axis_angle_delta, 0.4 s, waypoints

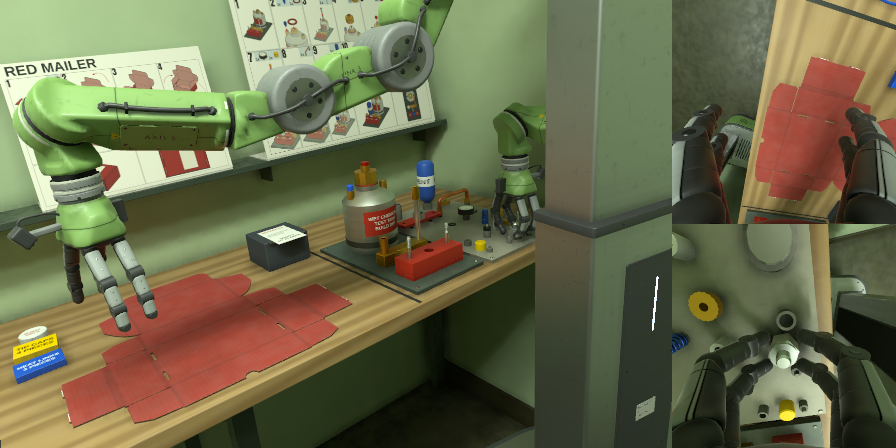R 244 -109 21, 0 0 -100, -100 -1 0, 28, tips 18 -22 146, 18 22 147, -18 22 146, -18 -21 147. L 72 763 179, 0 0 -100, 92 40 0, 126, tips 18 74 147, 18 -74 147, -18 -74 147, -18 74 147. Base. Camera -633 701 458, 88 -35 -31, -41 -91 -12

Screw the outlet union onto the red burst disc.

right position: 0.0 0.0 0.0; rotation: -0.11 0.01 0.99 0.5; gripper: 1.4; thumb: 0.0 0.7 0.0; index: 0.0 -0.7 0.0; middle: 0.0 -0.6 0.0; ring: 0.0 0.7 0.0
left position: 0.0 0.0 0.0
